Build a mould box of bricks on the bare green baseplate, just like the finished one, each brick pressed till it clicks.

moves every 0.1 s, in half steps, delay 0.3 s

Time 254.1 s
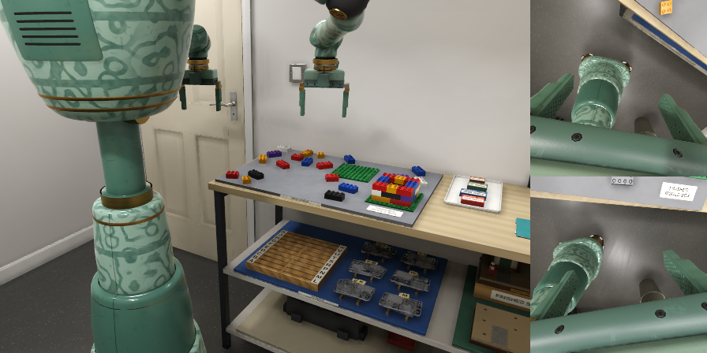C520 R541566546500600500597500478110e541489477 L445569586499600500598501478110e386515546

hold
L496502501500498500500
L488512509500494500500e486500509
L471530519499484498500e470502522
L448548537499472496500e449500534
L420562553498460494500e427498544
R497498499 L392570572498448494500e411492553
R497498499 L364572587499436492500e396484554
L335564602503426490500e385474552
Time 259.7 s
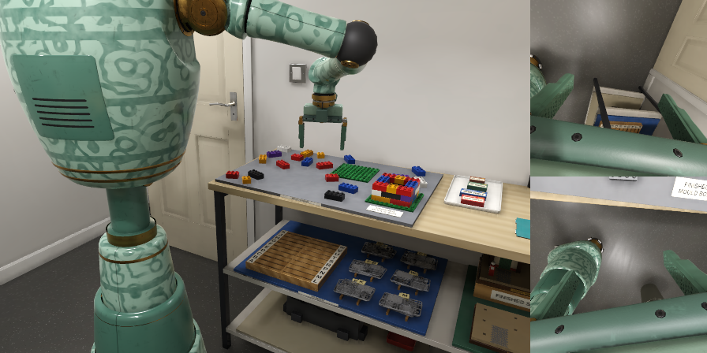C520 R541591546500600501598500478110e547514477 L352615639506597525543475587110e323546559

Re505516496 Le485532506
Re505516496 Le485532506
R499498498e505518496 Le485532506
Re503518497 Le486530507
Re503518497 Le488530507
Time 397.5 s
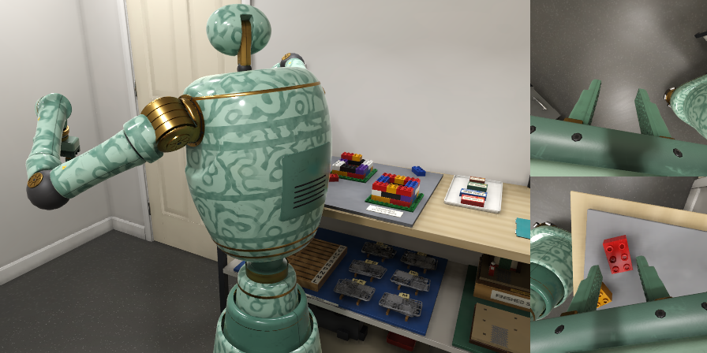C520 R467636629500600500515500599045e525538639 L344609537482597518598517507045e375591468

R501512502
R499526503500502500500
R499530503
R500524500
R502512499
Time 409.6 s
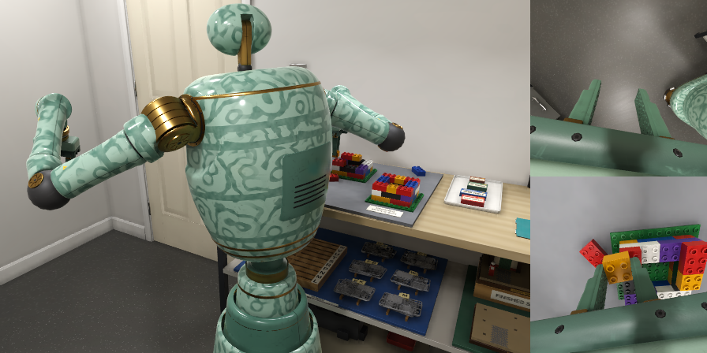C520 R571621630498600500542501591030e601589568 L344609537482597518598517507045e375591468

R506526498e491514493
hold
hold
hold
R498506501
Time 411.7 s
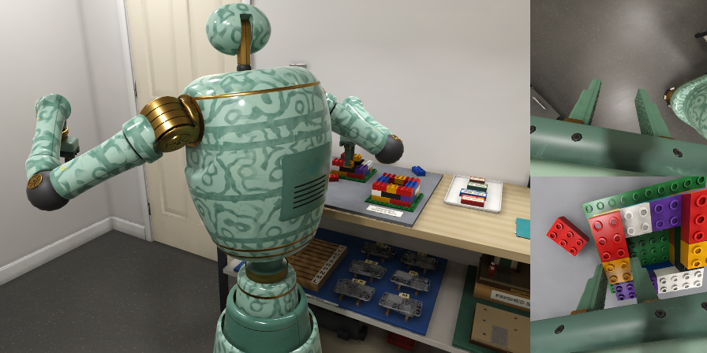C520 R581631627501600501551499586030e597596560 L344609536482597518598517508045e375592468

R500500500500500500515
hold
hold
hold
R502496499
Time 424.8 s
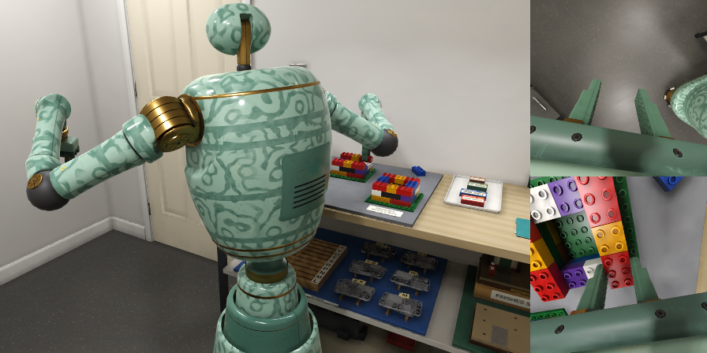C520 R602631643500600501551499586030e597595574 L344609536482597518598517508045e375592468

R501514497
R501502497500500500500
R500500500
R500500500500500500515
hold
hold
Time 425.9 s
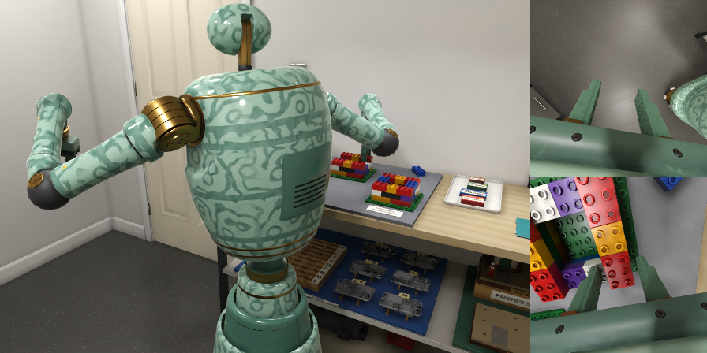C520 R602631643500600501551499586045e597594574 L344609537482597518598517507045e375591468

R561472492500548500500e512476498
R592490489500556500500e506486500
R612502486500556500500e503492507
R620514485500552500500e496502518
R621520487500548500500
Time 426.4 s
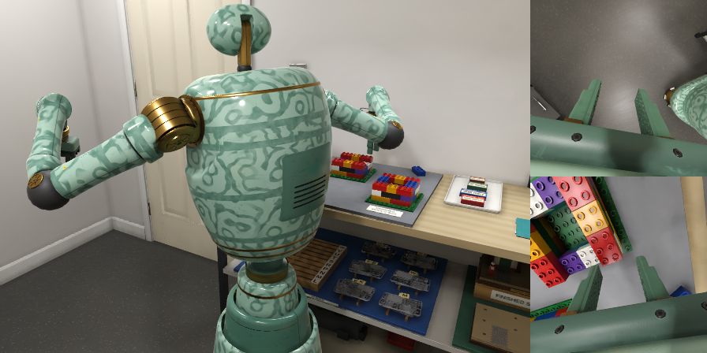C520 R610623642500600501570499572045e601588573 L344609537482597518598517507045e375592468

R618526486499548498500
R611532484499548498500
R593536487501548497500
R573538490500544496500
R548534493499532496500
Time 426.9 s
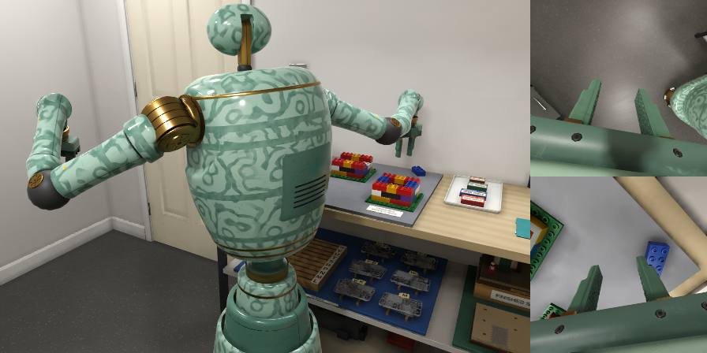C520 R641627638499600500594501533045e600586579 L344609537482597518598517507045e375592468

R526526497499520496500
R513516500
hold
hold
hold
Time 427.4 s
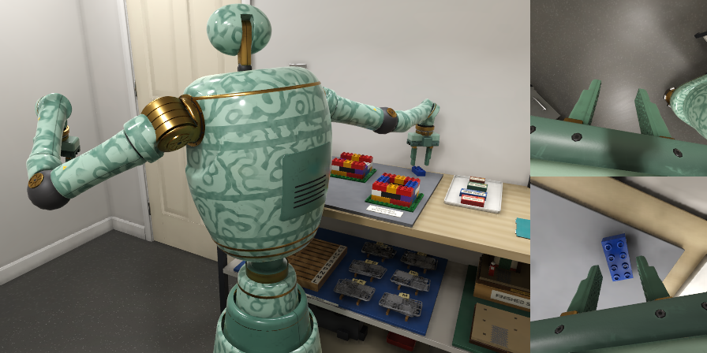C520 R655636636499600500600501504045e599579590 L344609537482597518598517507045e375592468

R497512499
R496526500500502500500
R496530500
R500522500
R499512498
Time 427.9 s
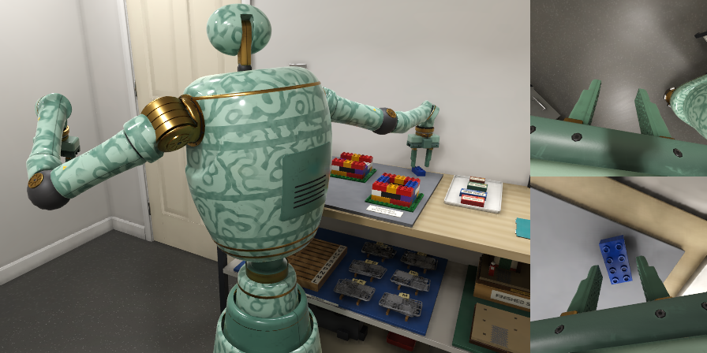C520 R655638636500600500600500504045e599580590 L344609537482597518598517507045e375591468

hold
hold
hold
R502500499500500500460
R502500499500500500460
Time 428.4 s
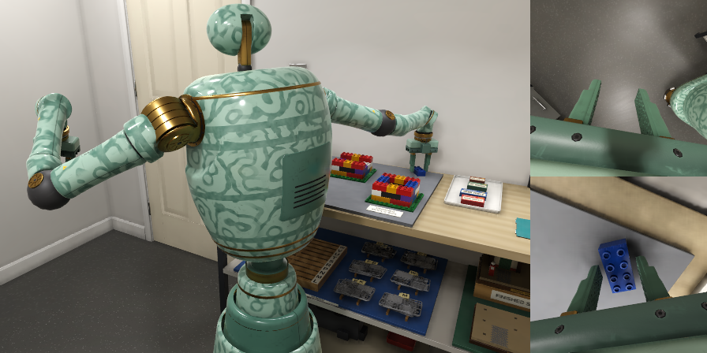C520 R654642636500600500600500503045e598582591 L344609537482597518598517507045e375592468

R500498500500500500460
hold
R496488500500502500500
R489468500500508500500
R468452499502516499500
R438444495503524501500
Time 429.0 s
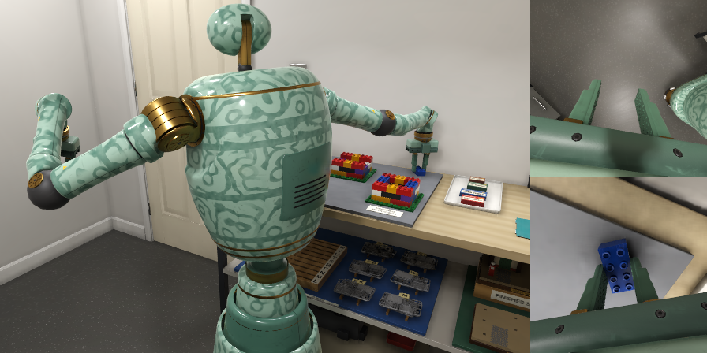C520 R654642636500600500600500503030e598581591 L344609537482597518598517507045e375592468

R412444492503528501500
R396450490501528502500
R387458489501526502500
R381466489500526504500
R381474489500526504500
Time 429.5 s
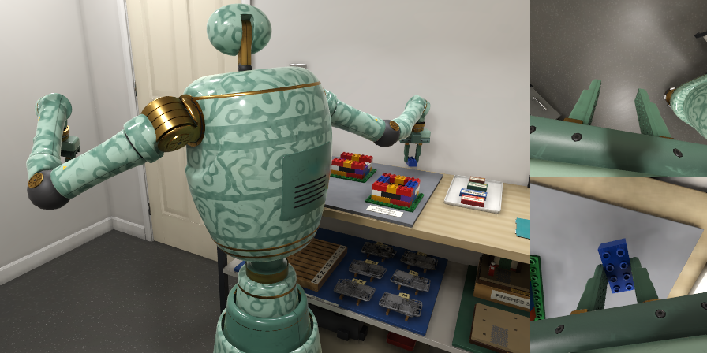C520 R643630636502600502599499487030e599589578 L344609537482597518598517507045e375591468

R385482489500526504500
R396488490501524504500
R412496492501524504500e503492486
R432506495501522504500e494516496
R457516499501518502500e492520501
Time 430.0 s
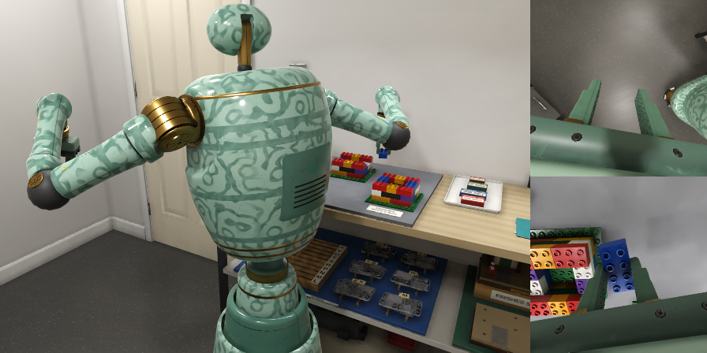C520 R613622633503600502593498464030e603585563 L344609537482597518598517507045e375591468

R477516500501512502500
R491510499
hold
hold
R500508500
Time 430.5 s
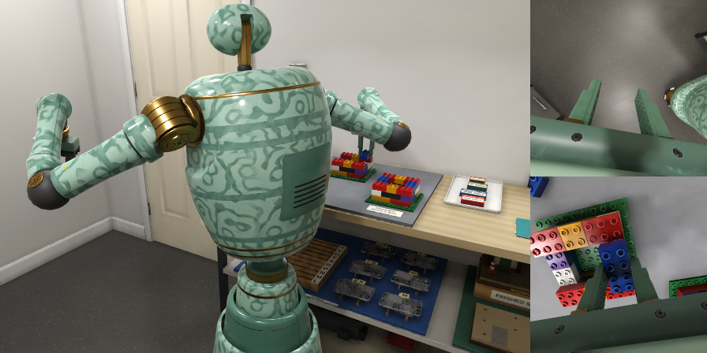C520 R598623632502600503586500449030e602586561 L344609537482597518598517507045e375591468

R499516498499500498500
R499514496
R498506494498500501500
R498504494497500503500
R499504498495500504500
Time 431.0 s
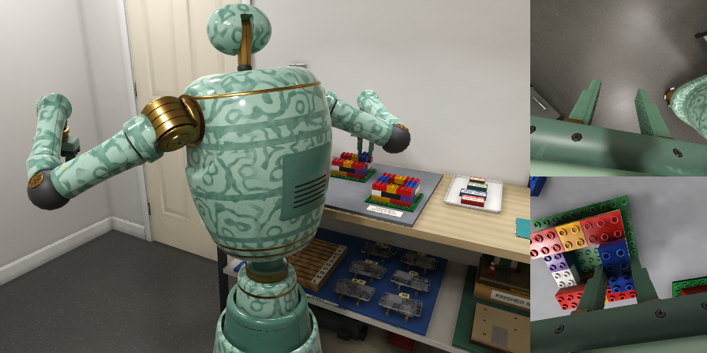C520 R598626632502600503586500448030e601588561 L344609537482597518598517507045e375592468

hold
hold
hold
R502506499
R502514499498502501500
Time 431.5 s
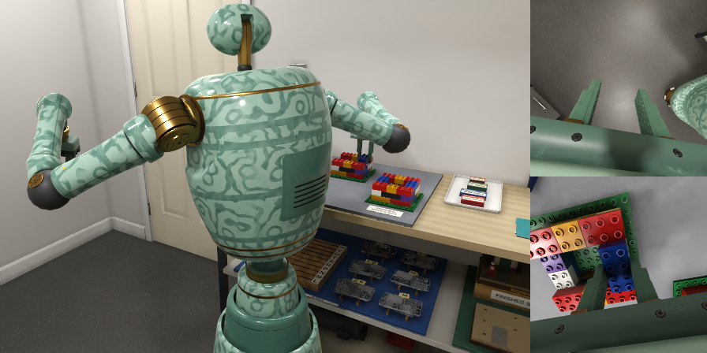C520 R597627631500600500586500448030e602587561 L344609537482597518598517507045e375592468

R500514500
R498510501
R502506499
R505504496
R502502499
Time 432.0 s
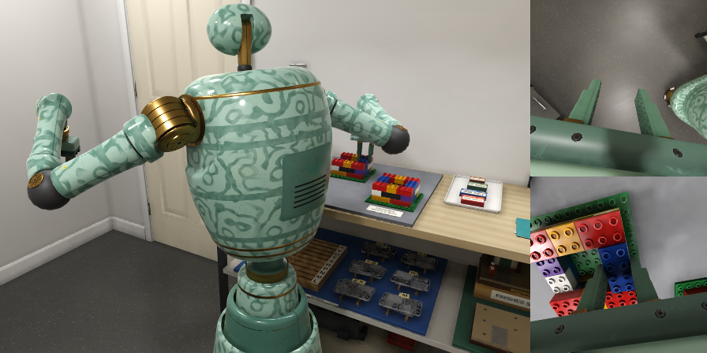C520 R597629631500600499585500448030e601588561 L344609537482597518598517507045e375592468

R496502501
R496508501
R498516501e492518501
R500524500e487526500
R500532500
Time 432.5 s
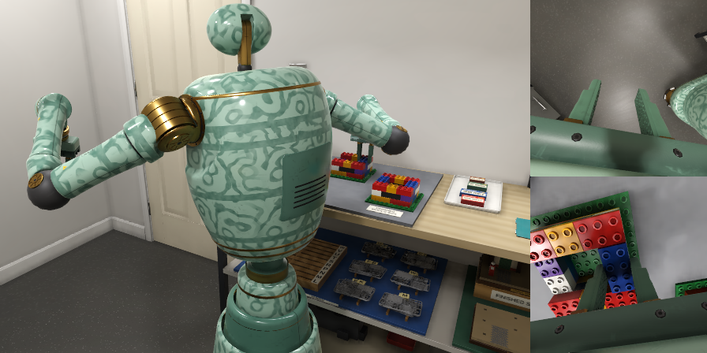C520 R597630631500600500585500448030e601589561 L344609537482597518598517507045e375592468

R500528500
hold
hold
hold
R500514500500500500500
R500502500
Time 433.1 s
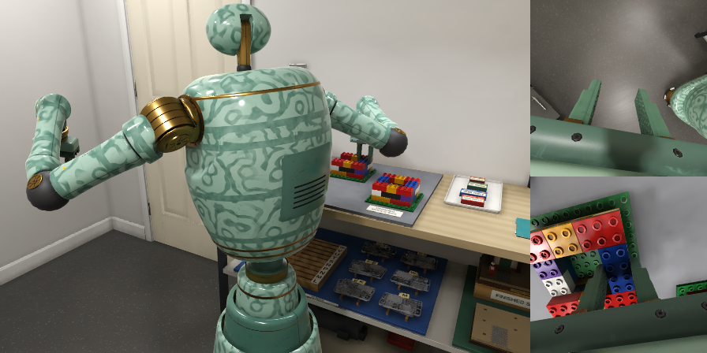C520 R597631631501600500585499448031e600591561 L344609536482597518598517507045e375592468

R500500500
R500500500500500500515
hold
hold
hold
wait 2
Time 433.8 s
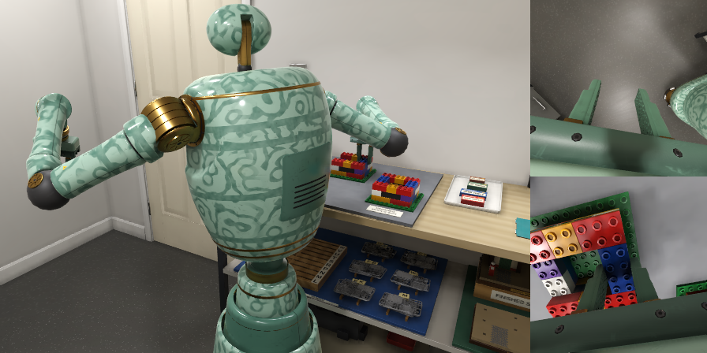C520 R597631631501600500585499448030e600590561 L344609537482597518598517507045e375592468

R500494500
R500474500500498500500
R499454509500494500500
R495456544500476500500e510474550
R492470586500458500500e497490591
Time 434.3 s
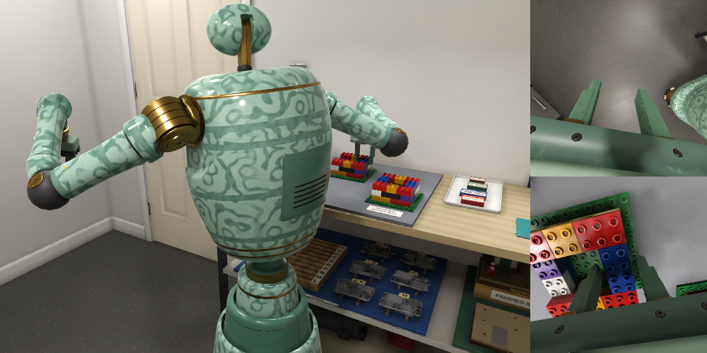C520 R597631631501600500585499448045e600590561 L344609537482597518598517507045e375591468

R488492616500454500500e483500620
R487508626500456500500e470504624
R486520629500458500500e456506623
R486528623502458499500
R489536602502460499500
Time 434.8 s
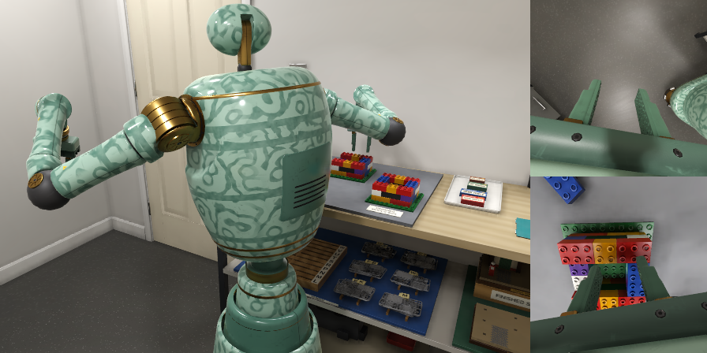C520 R596623647500600500595500470045e601585577 L344609537482597518598517507045e375591468

R494540575502464499500
R498542541504476499500
R502538516
R501526502
R500510500
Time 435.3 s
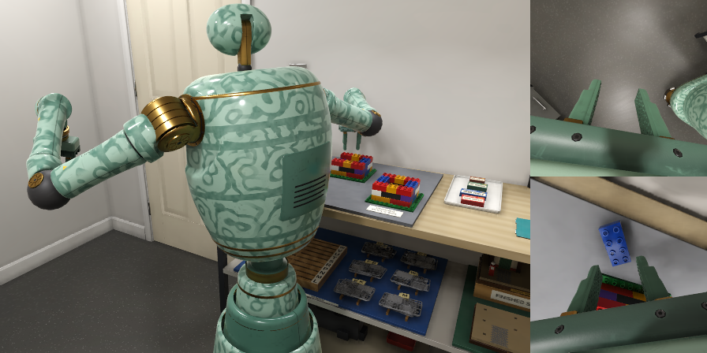C520 R592631675500600499600501506045e590584604 L344609537482597518598517507045e375591468

R500502500500500500500
hold
hold
R499514498
R499526496500502500500
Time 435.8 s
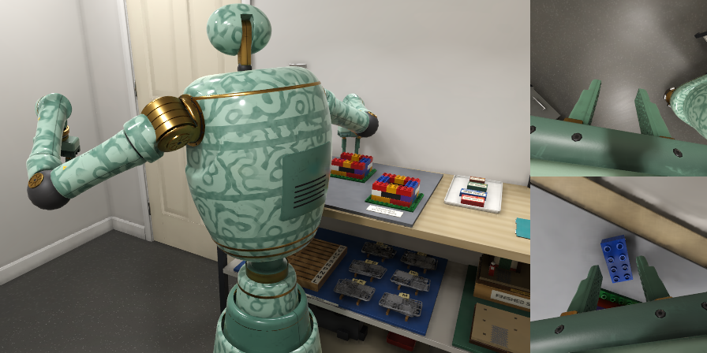C520 R592636677500600500599500510045e588586605 L344609537482597518598517507045e375591468

R499530498
R499524498
hold
R500504500
hold
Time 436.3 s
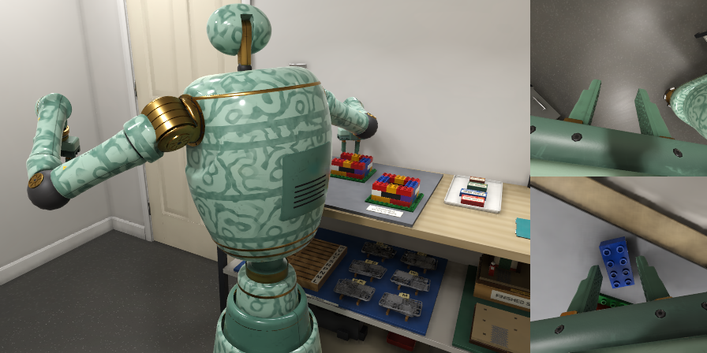C520 R592640677500600500600500509045e587587605 L344609537482597518598517507045e375592468

hold
R500498500500500500460
R501498497500500500460
R501500497500500500466
R500500500
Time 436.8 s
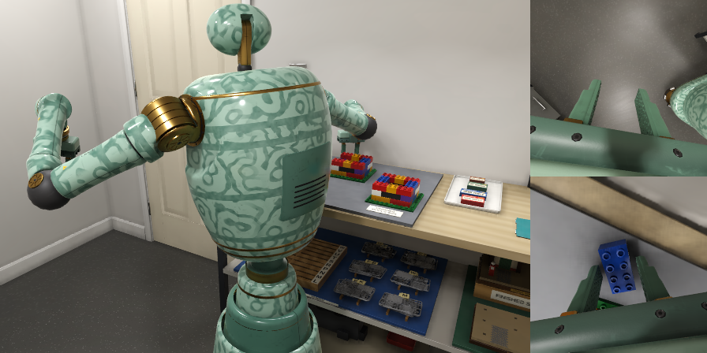C520 R592642677500600500600500509045e587588605 L344609537482597518598517507045e375592468

R500494500
R500472500
R499446498500502500500
R489426489500512500500
R478422476502524499500
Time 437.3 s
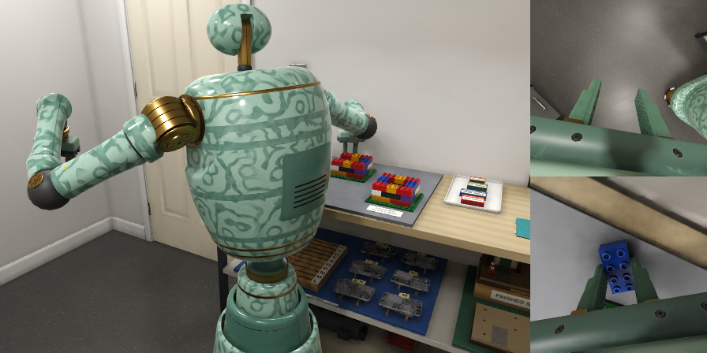C520 R592642677500600500600500509030e587588605 L344609537482597518598517507045e375592468

R457432448502538499500
R441448417500546500500
R443468399500548500500
R456482395501546502500
R471496406499542503500e528500426
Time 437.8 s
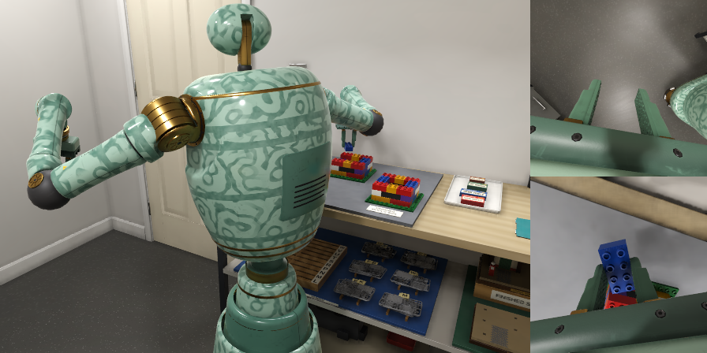C520 R587625672501600502600499493030e593584600 L344609537482597518598517507045e375592468

R484506423499538503500
R491518448499530503500
R496522472501520502500
R500516487
R500506496500504500500
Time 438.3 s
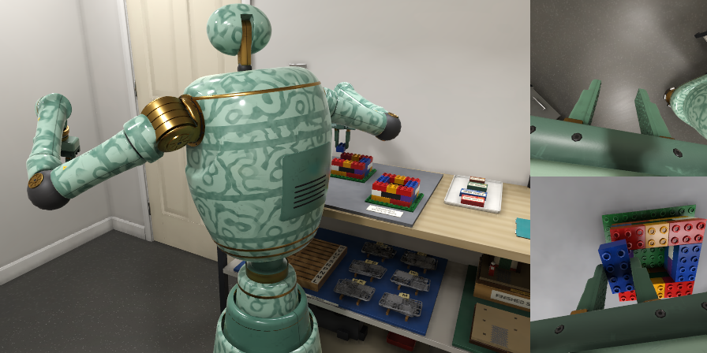C520 R577621648502600503590499456030e601583581 L344609537482597518598517507045e375592468

hold
hold
R500508500
R500516500
R499514498498500501500
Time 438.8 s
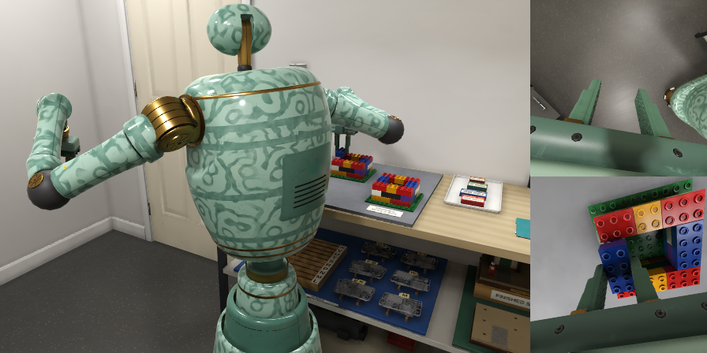C520 R577624644502600503585500447030e601584577 L344609537482597518598517507045e375592468

R498508494
R496504495496500501500
R499504498496500501500
R500502500496500501500
hold
